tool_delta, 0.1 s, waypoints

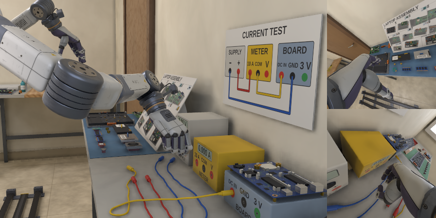R 40 275 885, 6 99 11, 69 4 -72, 8, tips 17 31 107, 18 64 107, 7 43 75, -10 40 66, -21 39 59. L -382 11 1335, 0 100 0, -70 0 -71, 96, tips 15 12 123, 21 -106 124, 4 -106 125, -13 -107 122, -28 -104 102. Base. Camera 1138, 0 16 99, 100 -1 0

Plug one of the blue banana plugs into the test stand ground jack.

R521447509500501481501t501500500i500501501m500500499r500501500l500500500 L500500500 B500500500
